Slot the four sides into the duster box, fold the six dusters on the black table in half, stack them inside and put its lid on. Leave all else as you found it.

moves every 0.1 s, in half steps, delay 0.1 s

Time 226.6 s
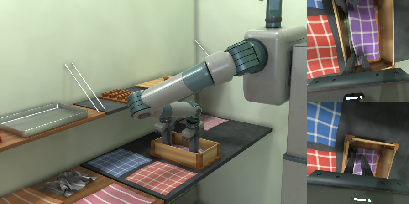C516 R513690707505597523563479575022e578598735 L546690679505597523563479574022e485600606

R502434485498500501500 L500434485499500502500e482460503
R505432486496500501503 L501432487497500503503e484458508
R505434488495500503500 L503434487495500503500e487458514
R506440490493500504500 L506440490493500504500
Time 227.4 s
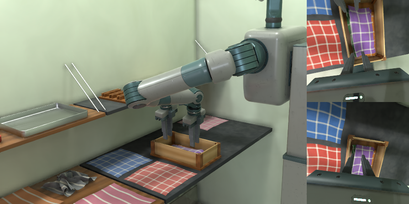C516 R514673704502598519564484575029e579590741 L546674676503598519564484575028e482590609

hold
hold
hold
R516496514501504502505
R535494530500508506511
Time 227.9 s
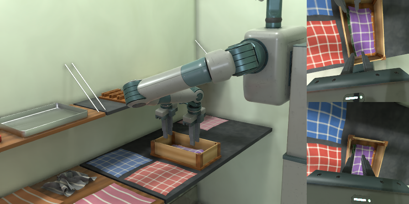C516 R514673703502598519564484575029e579590742 L546673676502598519564484575028e482589610

R559492551501512510500
R576490567500516515506
R586488577500518515500
R592488581500520515506
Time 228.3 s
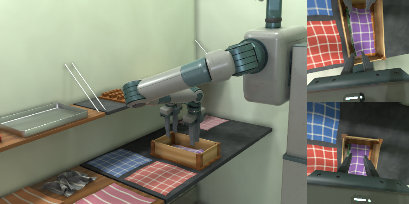C516 R522672711498598519569488571045e590590753 L546673676502598519564484575028e482589610

R592490583502522514500
R591496586504522514507
R588502591505524513500
R585508594507524513508
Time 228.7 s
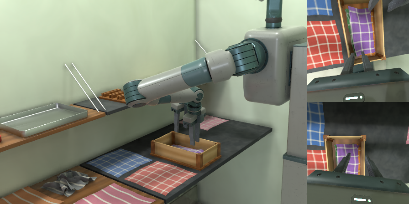C516 R535671725492598520578493563058e607589766 L546673676502598519564484575028e482589610

R581514597509526512500
R580518599511526510507
R578520601513526509500
R578522601513526509508
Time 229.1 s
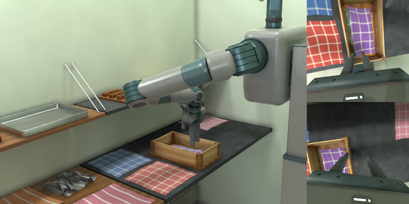C516 R548673740489596526586496551073e623590773 L546673676502598519564484575028e482589610

R580522599513526509500
R578522599513526511506
R576520602513526509500
R573522603513526509500
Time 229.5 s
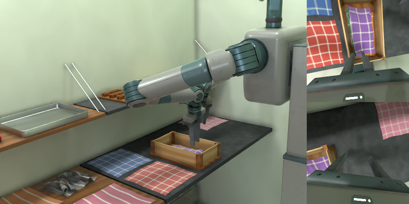C516 R559677756488593534592498538087e638590777 L546673676502598519564484575028e482589610

R565524605510524508500
R553526608510522506500
R544528612509518504500
R536530615509516502503
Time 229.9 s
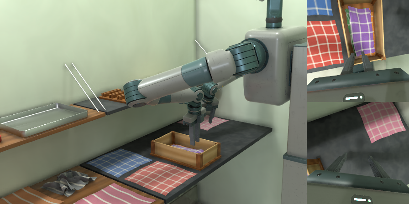C516 R569681773489591540597500526087e650590779 L546673676502598519564484575028e482589610

R531532618507516502500
R529532618507516502500
R529532618507514502500
R529532618506514500500
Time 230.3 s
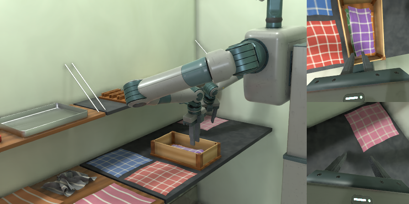C516 R574686791492589544598500518090e654590779 L546673676502598519564484575028e482589610

R529532617506514500500
R526534615506514500500
R520540606
R512542594504506501500
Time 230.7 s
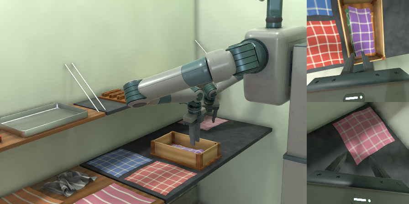C516 R578692810496588547599500510090e655591779 L546673676502598519564484575028e482589610

R504538571
R501532549502502501500
R499520527
hold
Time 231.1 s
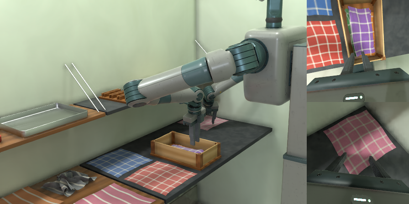C516 R578699821496588548600500508090e652594778 L546673676502598519564484575028e482589610

hold
hold
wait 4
R499496496
hold
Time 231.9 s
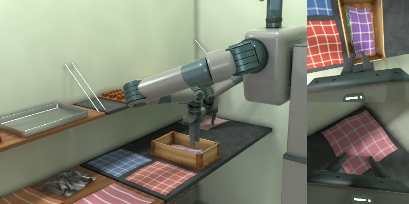C516 R578699822496587548600500508090e652594778 L546673676502598519564484575028e482589610

hold
R499498498
R499502498
R499504498
R501506498
R501508498
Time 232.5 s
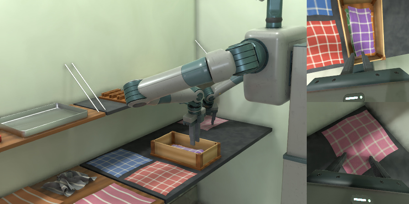C516 R578700822496587549600500508091e651595777 L546673676502598519564484575028e482589610

R501510498500500500497
R501508498500500500496
R501508498500500500509
R501506498 L500500500
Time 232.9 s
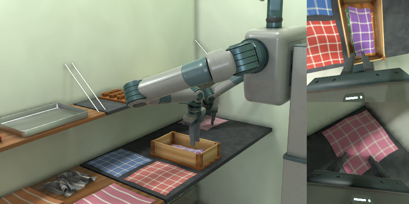C516 R578700822496587549600500508089e651595777 L546673676502598519564484575028e482589610

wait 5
R503506487
R504506474
R505506455498498501500
R507506438
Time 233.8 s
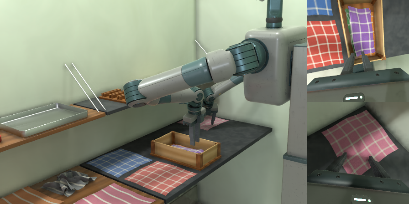C516 R578700821496587550600500508089e652595777 L546673676502598519564484575028e482589610

R506506428
R507506424
R507506424
R507506424
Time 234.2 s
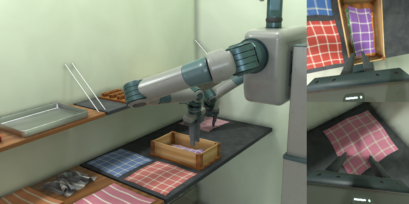C516 R579700812496587550600500509089e654596777 L546673676502598519564484575028e482589610

R507506424498498501500
R507506424
R509506423
R509506423
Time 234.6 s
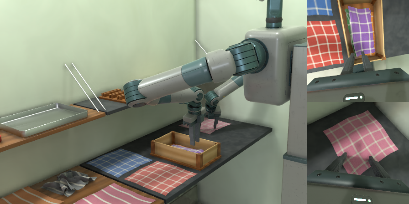C516 R579700802495587550600500510089e655597776 L546673676502598519564484575028e482589610

R509506423
R509506423496500499500
R507506424
R507506424496498499500
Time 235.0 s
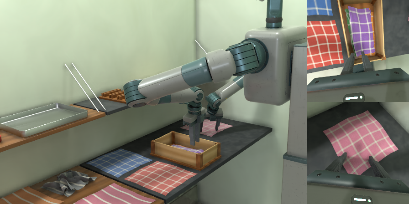C516 R580700791495587550599500510089e655599776 L546673676502598519564484575028e482589610

R507506424
R509506423
R508506421
R507506426498498501500
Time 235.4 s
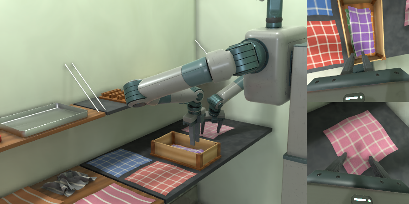C516 R581700781495587549599500511089e655602774 L546673676502598519564484575028e482589610

R506506443
hold
hold
R503506487496500499500
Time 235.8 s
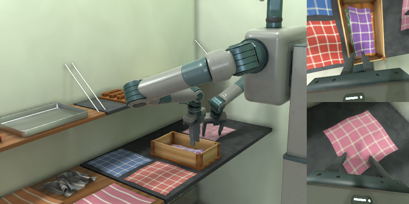C516 R582700774494586550599500512089e654603774 L546673676502598519564484575028e482589610

hold
hold
hold
R504508470
R506508451
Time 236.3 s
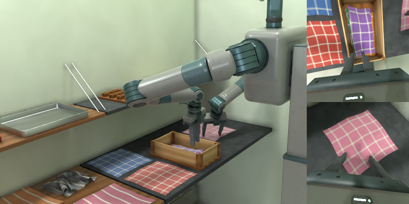C516 R582700773494587549599500511089e654603773 L546673676502598519564484575028e482589610

R507508432
R509508425
R508508421496498499500
R509508423
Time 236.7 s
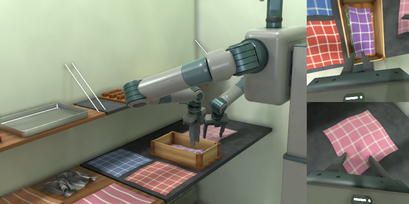C516 R582700764494587550599500512089e652606772 L546673676502598519564484575028e482589610

R508510421496498499500
R508510421
R508510421496498499500
R510510421496498499500
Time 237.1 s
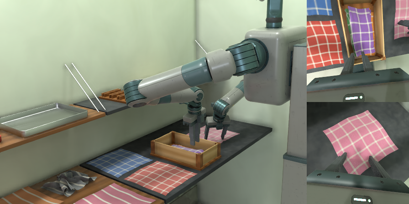C516 R583700754494586550599500512089e649610769 L546673676502598519564484575028e482589610

R510510419
R510510419496498499500
R510510419e474528478
R508510419496498499500e464520481
